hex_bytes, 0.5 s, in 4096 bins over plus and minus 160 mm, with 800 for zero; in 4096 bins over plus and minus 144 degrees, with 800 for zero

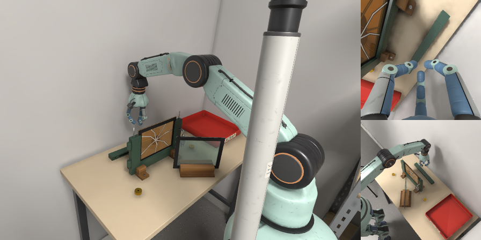R -149 525 947, 0 100 -1, -73 1 69, 18, tips 0 -17 146, 15 8 146, -15 8 147. Base. Camera 1450, 5 46 88, 99 -11 0

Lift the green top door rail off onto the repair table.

7FA8218F68008008008D28006D78038FF8978006FE899800800800800
